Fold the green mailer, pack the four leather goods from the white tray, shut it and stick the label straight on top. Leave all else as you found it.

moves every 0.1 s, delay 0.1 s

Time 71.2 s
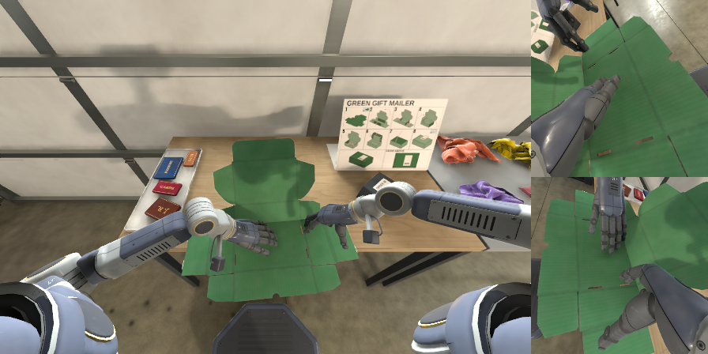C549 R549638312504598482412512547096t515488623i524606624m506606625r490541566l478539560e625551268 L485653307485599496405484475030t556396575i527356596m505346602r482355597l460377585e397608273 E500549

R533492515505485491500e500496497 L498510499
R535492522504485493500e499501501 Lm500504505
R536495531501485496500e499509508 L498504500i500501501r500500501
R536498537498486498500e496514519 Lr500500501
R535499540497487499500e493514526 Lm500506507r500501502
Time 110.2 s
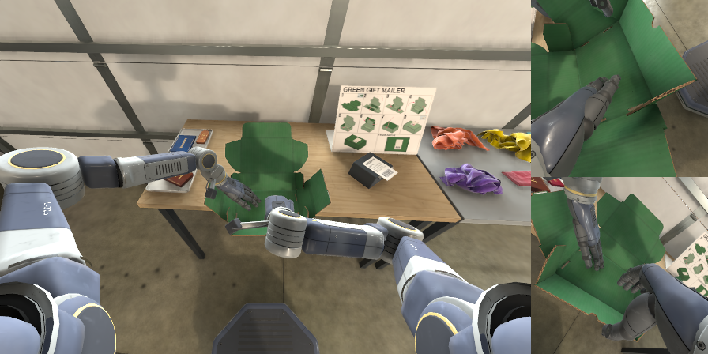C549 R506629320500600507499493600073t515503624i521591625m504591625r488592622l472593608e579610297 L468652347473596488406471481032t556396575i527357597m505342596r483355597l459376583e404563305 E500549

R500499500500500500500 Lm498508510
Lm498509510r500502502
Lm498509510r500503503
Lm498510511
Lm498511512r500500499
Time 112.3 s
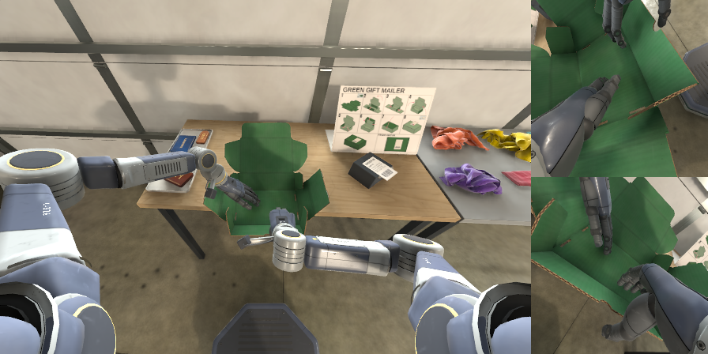C549 R509649323500599511498489599073t515503624i521591625m504591625r488592622l472593608e588612288 L468651347474596488406473481029t556396575i527357597m504347602r483355597l459376583e403564305 E500549

R500489516495500500500
R500492518491500500500
R500496518488500500500
R500500518485500499500t500502501e493490515 Lm500513512
R500504518483500499500t500504501e492490516
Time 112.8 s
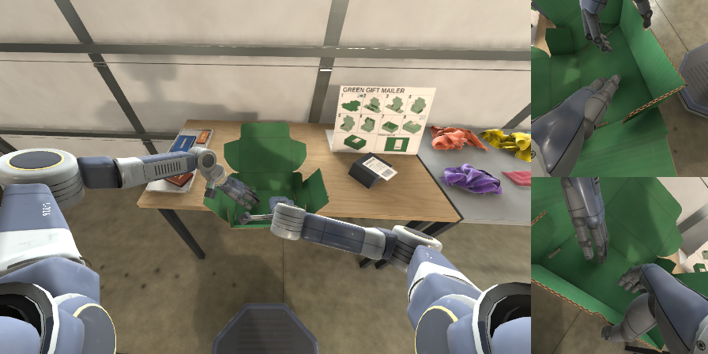C549 R509645331500600498498502600076t515500624i521591625m504591625r488592622l472593608e586610293 L468651347475596489406473481029t556396575i527357597m502347603r483355597l459376583e403564305 E500549

R500509517483500500500e491493513
R500514512487500500500t501508501e493497507 Lm503512511
R500518506494500500500t502509501
R500516502t502510501 Lm504511511
Lm504512511
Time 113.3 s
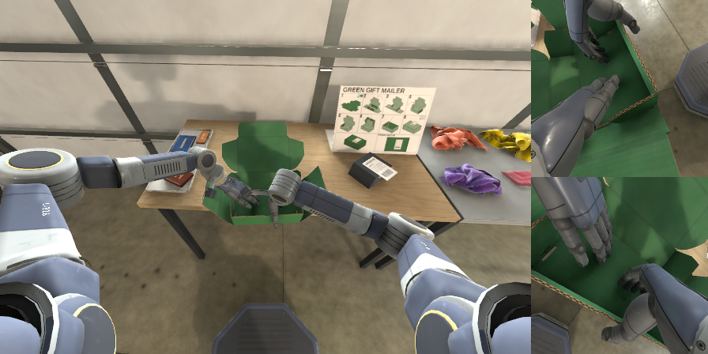C549 R509649338501596473497527596075t514500624i521590625m504590625r488592622l472593608e582607298 L468651348475596489406473480029t556396575i527357597m501348603r483355597l459376583e403564305 E500549

R501510498t501506501 Lm505511511
Ri501503500m500502500 Lm506511511
R501509498497500499500i501504500m500503500
R501509498i501505500m500504500 Lm506511511
Rt500502500i501506500 Lm506511511
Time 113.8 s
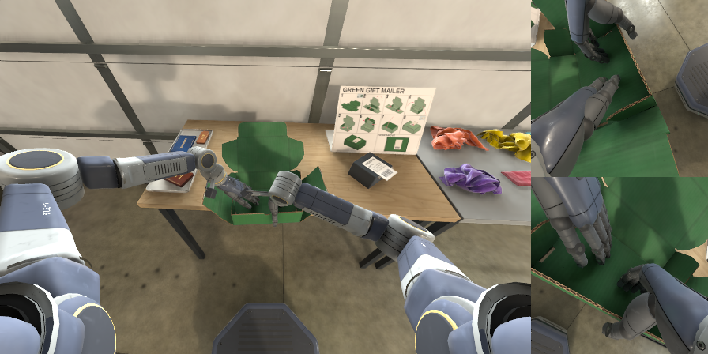C549 R509650338500597475497525597068t515506625i521588625m504589625r488592622l472593608e582608298 L468651348474596489406473480029t556396575i527357597m502347602r483355597l459376583e403564305 E500549

Rt500501501 Lm506511511
Ri501507500m500504501 L498501496
Rt501500500i501508500m500504501 L498492496m506511511
Rt500501500 L497480497498503504500m507510510
Ri501509500m500505501 L495470499500504501500m504509508
Ri501509499 L494462501502504499500m498497497e490479491
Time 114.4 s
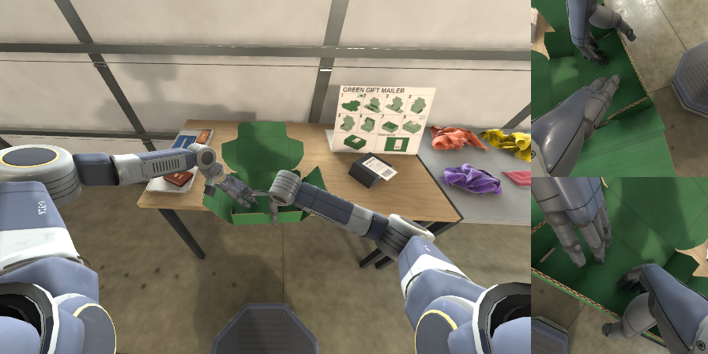C549 R509649338500597475497525597070t516504625i521588626m504590625r488592622l472593608e582607298 L467647347472595488406470482025t556396575i527357597m509356612r483355597l459376583e403561304 E500549

Rt500500499i501509499 L492458502504505497500m495493493e488477488
Rt500501500i501507499m500502500r500497500l500498501 L488458501504505496500m495492492e484484484
Rt500507500i500499500m500498500r500495500l500496501 L484461501503504494500m497493492e481490480
Rt500512500i500496500m500496500 L475468500503502493500m499495495e478495475
Rt500508500i500498500m500497500 L465477499502500491500e474504469
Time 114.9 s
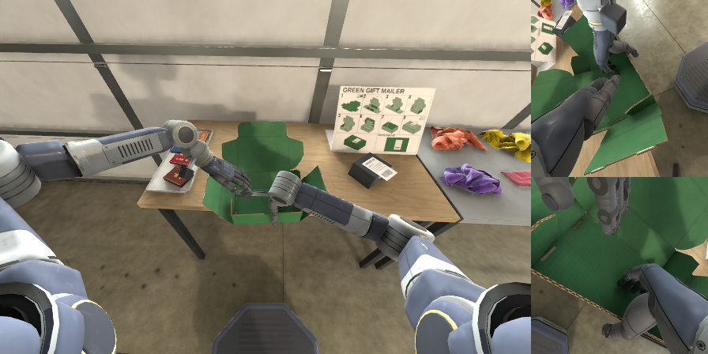C549 R509650338500597475497525597071t515504624i521589626m504591625r488589621l472590609e582608297 L461626348478598496403478488028t556396575i527357597m504350605r483355597l459376583e394552296 E500549

Rt500505500i500496500m500495500r500495500l500496500 L458483498501498490500m500499499e474509466
Rt500501500i500498500 L457487497501498490500e477512466
Rt500499500m500498500 L457490497501497490500e481514468
Ri500499500 L456494497501496490500e485517472
Rt499498500 L456503498502495491500e488519474
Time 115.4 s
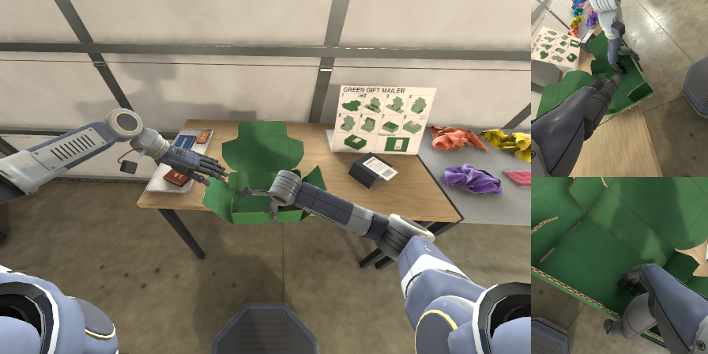C549 R509650339500597475497525597062t516510624i521588625m504586625r488583621l473585609e582607297 L440616346497600500401497485029t556396575i527357597m504347602r483355597l459375583e382556278 E500549

R501509495497500499500 L456513499502494492500e491521476
Rt500499500i500500501m500501500 L458520500501493492500e495525482
L459523501501492492500e497524483
L464522500502492494500
L472517499501494496500
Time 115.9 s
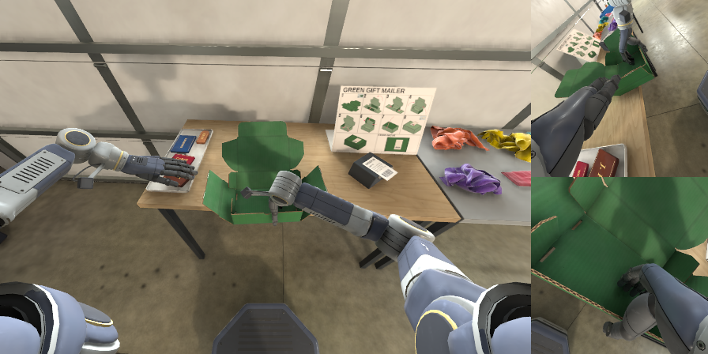C549 R509650339500597475498525597066t515507624i521588625m504587625r488583622l473585609e582608297 L416623346514599504405515473029t556396575i527357597m504347602r483355597l459375583e377569265 E500549

L483510501501496497500
R502509496 L494505501
hold
Rt500500501
hold
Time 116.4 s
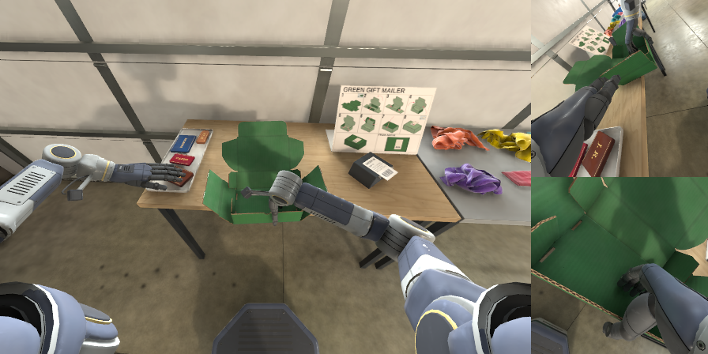C549 R509649339500597476497524597066t515506624i521588625m504587625r488583622l473585609e583608297 L408628346519598507408520467029t556396575i527357597m504347602r483355597l459376583e377574262 E500549

Rt500501500 L501499499
hold
Lt513509503i499501502m500501501
Lt529536517i497506506m500505503r501502502l501500500
Lt523570532i496510508m500514506r503506505l504500501
Lt489597538i496511508m500519505r504508505l507500500
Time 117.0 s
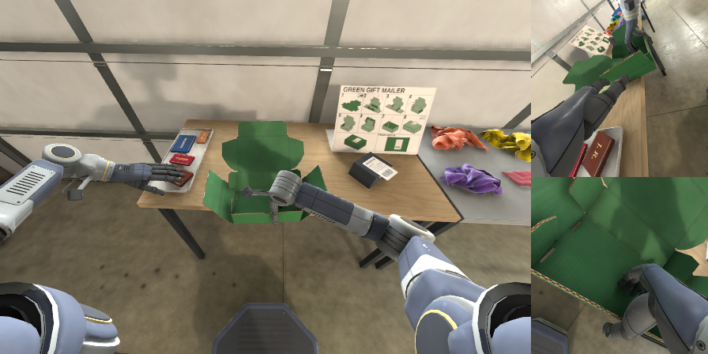C549 R509649339500597476497524597067t515506624i521588625m504587625r488583622l473585609e583608297 L408628346519598507408520467044t577415583i525361601m504351605r483356598l460376584e377574262 E500549

Lt443602520m500512501r504508504l508499500
Lt438573502r502505501l506499499
Lt457540490m500504499r501503500
Lt481516491r500504501
Lt493506494r500503501
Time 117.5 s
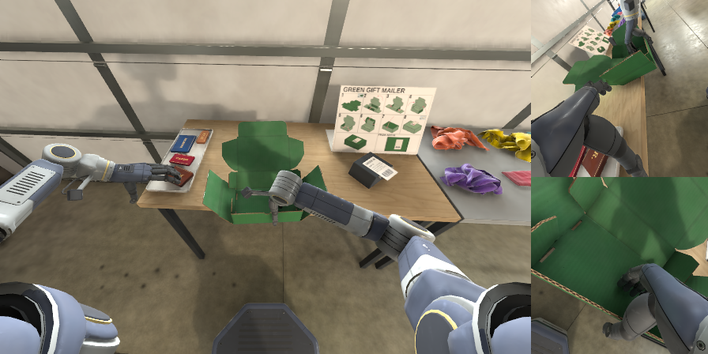C549 R509649339500597476497524597067t515506624i521588625m504587625r488583622l473585609e583608297 L408628346519598507408520467096t520533611i522370607m504368608r487367603l468375584e377574262 E500549

L502500501499500499500t496499500i499505504m500505504r500506505l502503503
L505499506496496496500t498489508i499512510m500511510r500512510l503509510
L509499512492492492500t499491507i499504502m500501501r500506505l501504505
L511500515491490489500t500500501i500503502m500502501l500499499
L512500515490489489500t500501500i500504503m500504503r500503502l501503503e506505516
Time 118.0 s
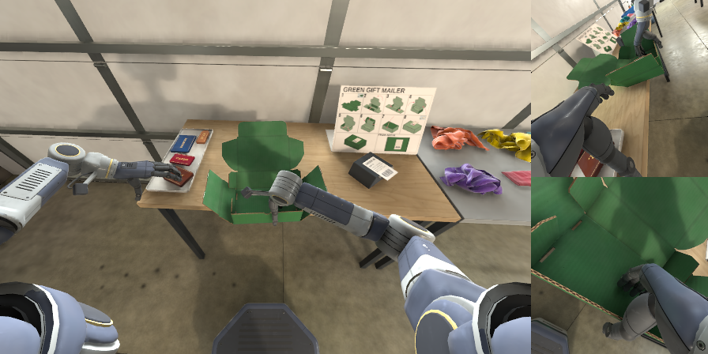C549 R509649339500597476497524597067t515506624i521588625m504587625r488583622l473585609e583608297 L411628350527596501412525459096t515527614i521377613m504375613r487377611l471381590e378575266 E500549

L511501514490490489500t500501500i500503503m500504504l501504504
L510501514491490489500t500497502i500504503m500504504l501504504
L510502514491489489500t500496502m500502502
L509502514490489489500t500495503i500503502m500502501e509515511
L509503513490490489500t500483507i500511505m500506502e510516510
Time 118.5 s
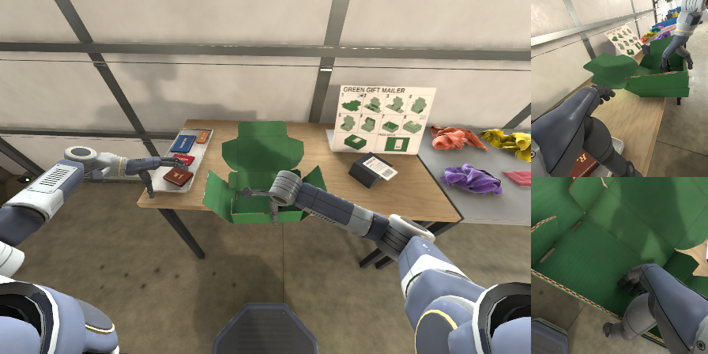C549 R509649339500597476497524597067t515506624i521588625m504587625r488583622l473585609e583608297 L417628357548587491429532437096t515526615i521381616m504380617r488380614l472385594e382579273 E500549

L509504513490490490500t500498501i500502501m500502501e511517509
L509504513491490490500t500503498i500497499m500499500e511518508
L509505512491490489500
L509505511490489489500
L509506511490489489500e510516504
